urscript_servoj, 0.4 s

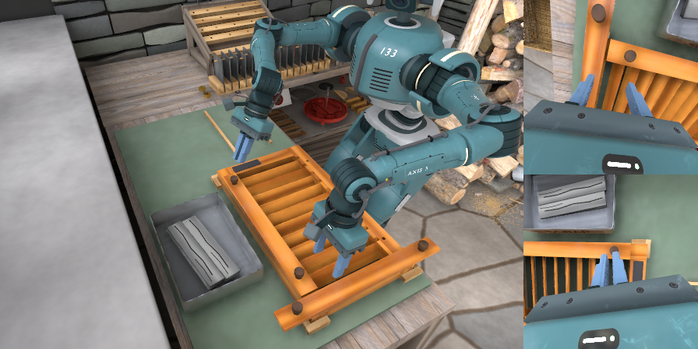R joints 99 2 -96 68 -102 72 -124, 591 71 951, 45 11 -89, 24 -97 0, 9. L joints 111 53 -120 67 105 -78 11, 559 438 927, 11 1 -99, 1 -100 -1, 57. Torso joints 322. Base. Camera 883 771 1544, -34 -67 -66, -89 46 0
servoj([1.7208, 0.0290, -1.6711, 1.1888, -1.7874, 1.2496, -2.1628]) # right
rq_move(235) # right
servoj([1.9450, 0.9317, -2.0909, 1.1775, 1.8249, -1.3579, 0.1911]) # left
rq_move(122) # left
set_torso([0.322])
set_base([0.000, 0.000, 0.0000])

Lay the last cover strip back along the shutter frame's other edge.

servoj([1.7727, 0.0452, -1.5951, 1.3818, -1.5749, 1.5042, -1.9218]) # right
rq_move(254) # right
servoj([2.0165, 1.1270, -2.1351, 1.3417, 1.7787, -1.4590, 0.1703]) # left
set_base([0.000, 0.000, -0.0002])
